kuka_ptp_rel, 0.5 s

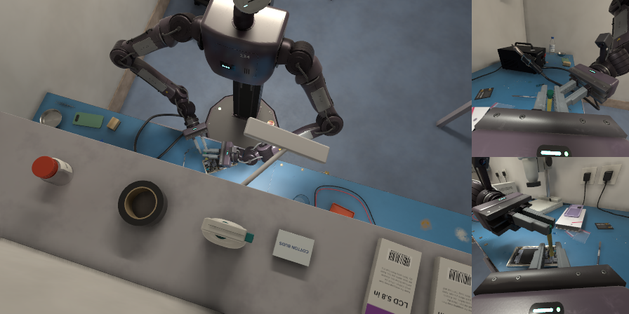R joints 45 60 -115 117 42 -11 46, 411 -75 97, 72 62 -32, 65 -76 0, 20. L joints 30 44 -68 100 -15 20 35, 430 -52 134, 19 -97 -18, -98 -18 -3, 13. Torso joints 748. Base. Camera 781 200 1459, -27 -8 -96, -30 95 0

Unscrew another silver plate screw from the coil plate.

L: PTP_REL {A1 -0.01, A2 0.38, A3 0.20, A4 0.67, A5 -0.14, A6 -0.30, A7 0.34}
L: GRIP(0.0)
